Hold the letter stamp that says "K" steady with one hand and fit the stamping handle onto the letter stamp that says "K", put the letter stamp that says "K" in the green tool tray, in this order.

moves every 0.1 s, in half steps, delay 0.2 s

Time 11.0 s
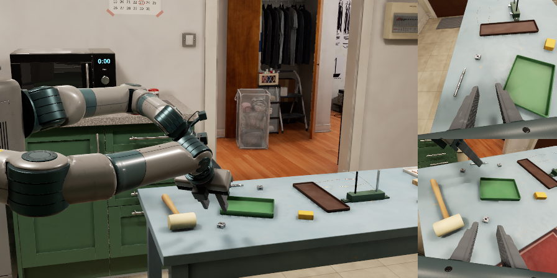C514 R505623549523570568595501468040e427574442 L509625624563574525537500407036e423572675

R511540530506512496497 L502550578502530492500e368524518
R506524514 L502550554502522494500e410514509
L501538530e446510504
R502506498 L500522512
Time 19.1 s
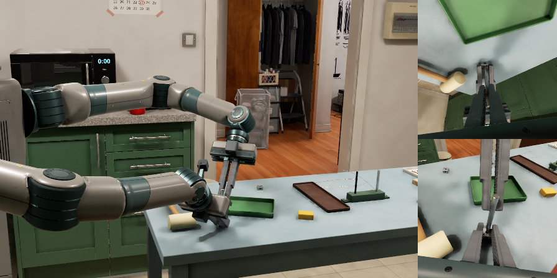C514 R509641565533565569590501456018e428585455 L509624564479572433596500471007e455561655

L500518496
L500516498
L500514498
hold
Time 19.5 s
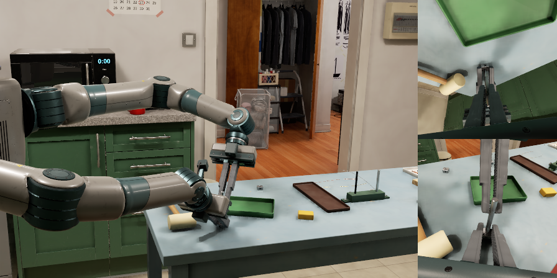C514 R509641565533565569590500456018e428585455 L509626564479571433596500471007e455562655

hold
hold
L500506496
R502502498502500500524 L500502496
hold
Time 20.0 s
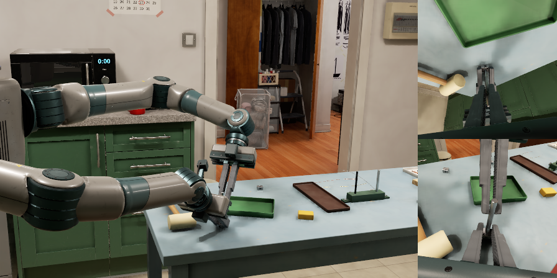C514 R509641565533565569590500456018e428585455 L509626564479571433596500471007e456562655

R500504496
hold
R498500494 L500498498
R494488484 L500482498
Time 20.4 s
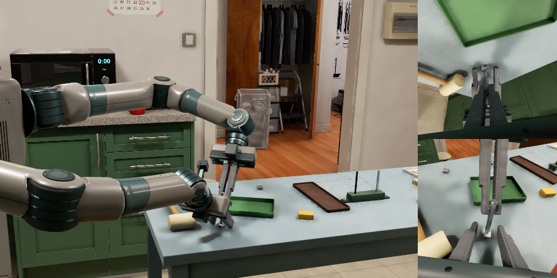C514 R509641565533564569590501456042e428585455 L509626564479571433596500471007e456562655

R489474472 L502462498
R481456455500498500503 L504438502
R472440441500498500513 L510426510
R466426429 L529434537500498500500
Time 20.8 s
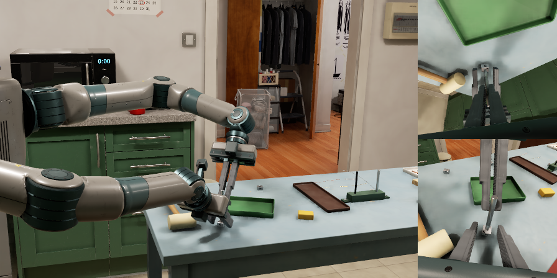C514 R508639563533564569590501456042e428584452 L509624564479572433596500471007e455561655

R462418421500500500510 L550454567500496500500
R464420423 L569480592500492502500e492496504
R468428429500500502505 L575498600500492502500e500498498
R476444445 L571516594500492500500e506496494
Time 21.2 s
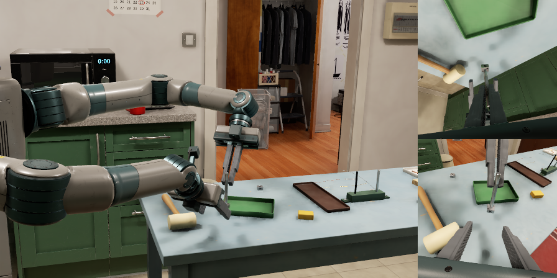C514 R503627552534564569590500456065e426575438 L513612570480572433596500472007e454560656

R483460458 L560530578e508504492
R489478476 L539542549502496498500
R494492488 L519550523
L504542504502498500500
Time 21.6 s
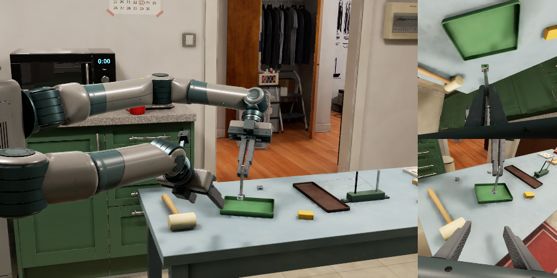C514 R499616542534564569590500456070e422567427 L524613586483571432597501476007e456559654

L500526498
hold
hold
hold
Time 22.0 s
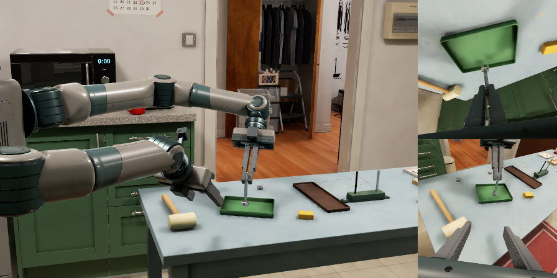C514 R498615541533564569590501456070e421566426 L527620590484572432597500477007e456560654

L500514498
L500526498
L500534496
L502530496
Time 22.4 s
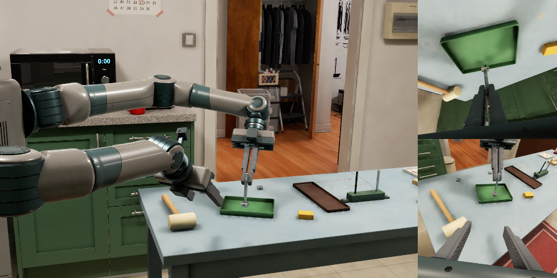C514 R498615541533564569590501456070e421566426 L527621590484572432597500477007e456561654

L500520496
L500512498
hold
hold
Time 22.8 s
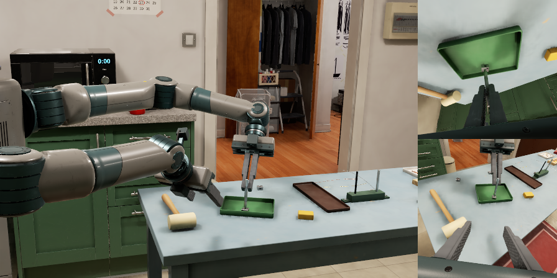C514 R498615541533564569590501456070e421566426 L527625590484571432597500477007e457562653

hold
hold
hold
L500504498502500500526
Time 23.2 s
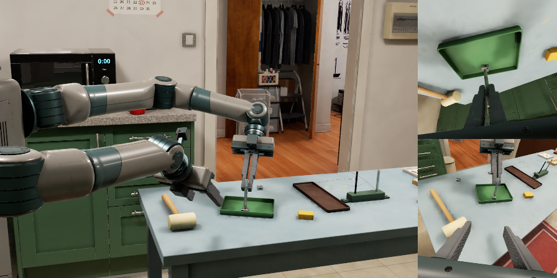C514 R498615541533564569590501456070e421566426 L527625590484571432597500477007e457562653

hold
hold
R502502496
L500492502500500500500
